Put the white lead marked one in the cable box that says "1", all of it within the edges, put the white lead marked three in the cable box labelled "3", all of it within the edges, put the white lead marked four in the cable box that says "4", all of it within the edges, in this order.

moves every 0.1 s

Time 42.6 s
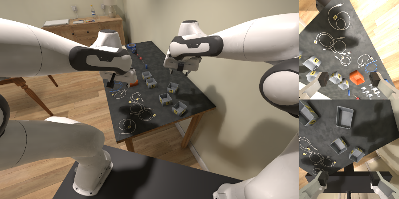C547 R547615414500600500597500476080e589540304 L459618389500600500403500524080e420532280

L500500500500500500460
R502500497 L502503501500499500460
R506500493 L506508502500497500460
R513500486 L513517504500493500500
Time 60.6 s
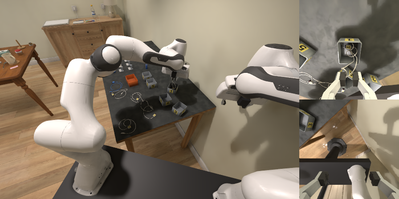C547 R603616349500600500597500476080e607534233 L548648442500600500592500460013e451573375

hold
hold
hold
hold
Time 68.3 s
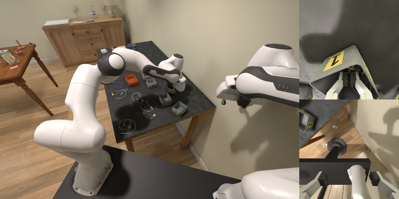C547 R603616349500600500597500476080e607534233 L548673442500600500559500420000e451586381

hold
hold
hold
L500500500500500500513
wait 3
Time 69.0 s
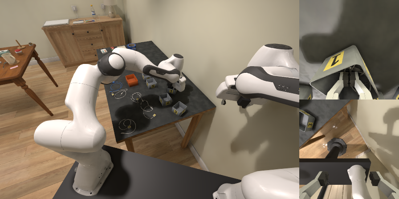C547 R603616349500600500597500476080e607534233 L548672442500600500560500420012e451586381

hold
hold
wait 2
L500497500500495500500
L500494500500488500500
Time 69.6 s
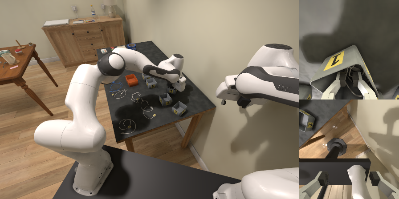C547 R603616349500600500597500476080e607534233 L548672442500600500562500422013e451586381

L500490500500477500500
L500488500500467500500
L500490500500458500500
L500495500500453500500
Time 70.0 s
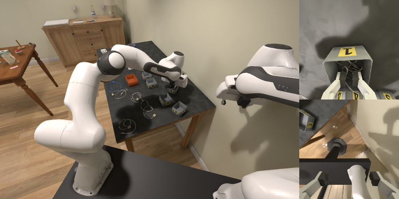C547 R603616349500600500597500476080e607534233 L548668442500600500587500451013e452581379

L500499500500451500500e503495497
L500499500500451500500e503496497
L500499500500451500500e505495496
L500499501500452500500
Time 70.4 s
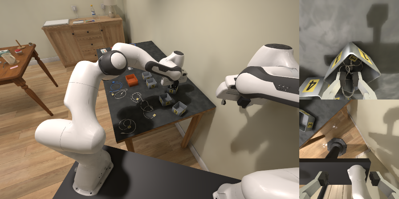C547 R603616349500600500597500476080e607534233 L548667442500600500594500535013e454579377

L501499500500457500500
L500500500500463500500
L500500500501474500500
L500499500501485501500
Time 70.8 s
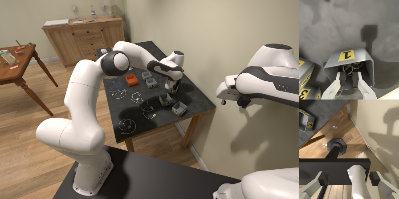C547 R603616349500600500597500476080e607534233 L548667443500600500560500580013e456577375

L500500500500494500500
hold
hold
R500500500
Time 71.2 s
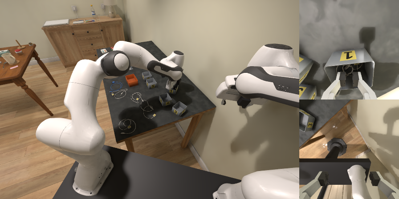C547 R603616349500600500597500476080e607534233 L548667443500600500555500583013e457576375

L501500499500500500487
hold
L500500500
hold
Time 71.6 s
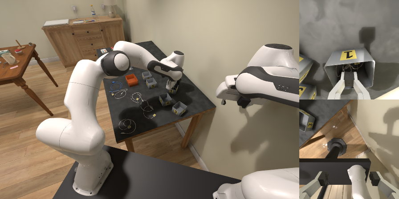C547 R603616349500600500597500476080e607534233 L548667442500600500555500583000e457576375

L500501501
L500504504500498500500
L499508508500495500500
L498511508500495500500
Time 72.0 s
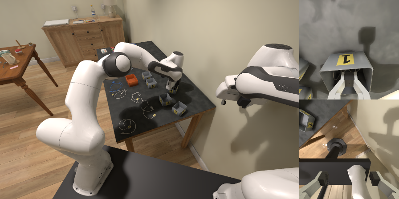C547 R603616349500600500597500476080e607534233 L548669445500600500551500586000e458578375

L499513505500497500500
L500510502
L500506501
L500502501
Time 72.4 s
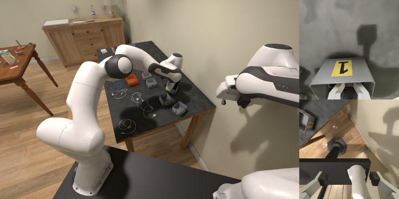C547 R603616349500600500597500476080e607534233 L548673446500600500550500587000e459581376

L500502500
L500503499
L500502499
L500502500
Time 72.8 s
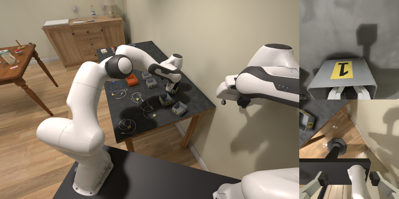C547 R603616349500600500597500476080e607534233 L548674446500600500550500587000e459582376

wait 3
L500501500
L500502500
L500503500
L500503500
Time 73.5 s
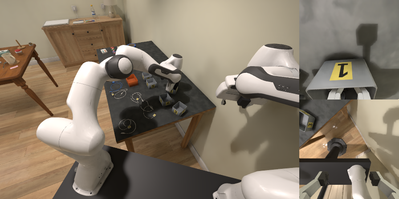C547 R603616349500600500597500476080e607534233 L548674446500600500550500587000e459582376

hold
hold
hold
L500504499
L500505499
L500506499
L500507499
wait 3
L500507499499500500516
hold
hold
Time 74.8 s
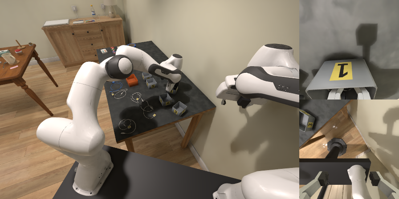C547 R603616349500600500597500476080e607534233 L548674446501600500550499587004e459582377

hold
hold
hold
hold
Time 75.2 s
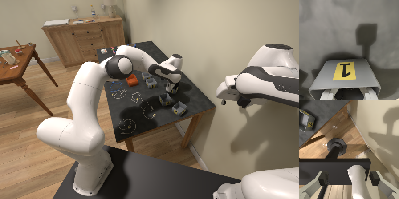C547 R603616349500600500597500476080e607534233 L548674446501600501550499587015e459582377

hold
L499507499499500501500
hold
hold
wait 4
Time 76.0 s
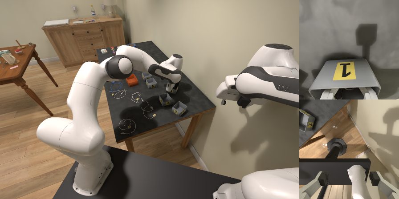C547 R603616349500600500597500476080e607534233 L548674446501600501550499587015e459582376

hold
hold
hold
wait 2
L499501499
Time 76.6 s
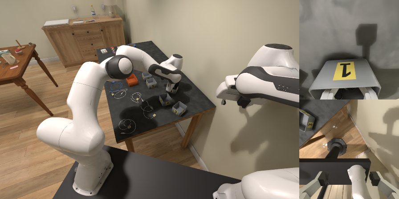C547 R603616349500600500597500476080e607534233 L548674446501600501550499587015e459582376

L499494498
L500483498
L501473498
L502474499
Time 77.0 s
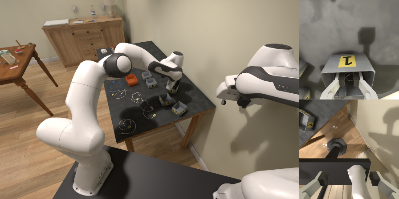C547 R603616349500600500597500476080e607534233 L548668445500600500550500587016e458578375

L501483499
L500493500
hold
hold
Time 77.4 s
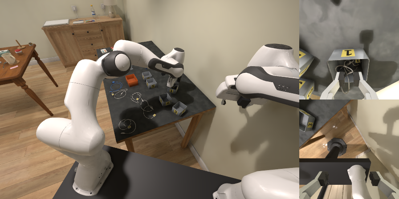C547 R603616349500600500597500476080e607534233 L548663445500600500550500587016e458576374

R497501505500498501470 L500495500500501500500
R492502511501496502500 L501488500500502500500
R485505521502492504500 L501480501500504500500
R479506531504488506500 L500475500500506500500
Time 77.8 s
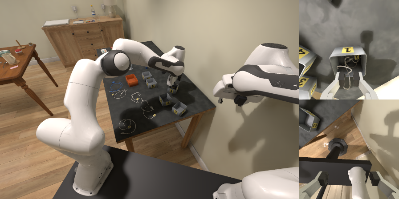C546 R600616355497600502599504483080e608532239 L548658445500600500553500585016e457574374

R473509540505485507500 L500472500500506500500e495491498
R468510545507483508500 L500472499500506500500
R466511549508482509500 L501473500500506500500
R466511549509482509500 L501473500500506500500
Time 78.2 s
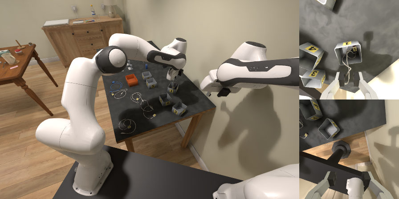C547 R586621374484598507598516509050e607528259 L548646445500600500560500580016e456570372

R467511550511483509500 L501472500500506500500
R468511550514484510500 L500472500500506500500
R472511550518485511500 L501472500500506500500
R475511548522487511500 L501474499499505501500
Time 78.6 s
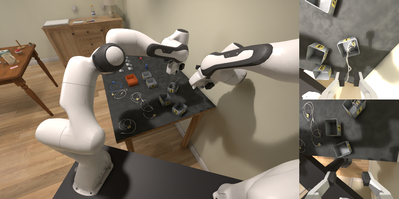C547 R572626395466592519589525538050e601529280 L549634445501600500568499573016e455566370

R481510543523490511500 L501480500499504501500
R486509537523493510500 L501487500500503500500
R489508534523495510500 L500492500
R489509533523496510500
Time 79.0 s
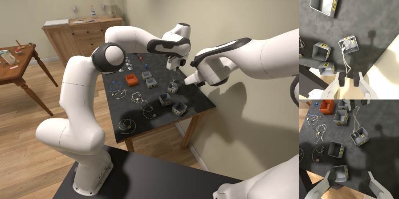C547 R566629411451578539580522556050e594534293 L549627445500600500571500570016e456565369

R490508534523497509500
R488508535524496509500
R488508535525496509500
R491507532523498509500e493517526
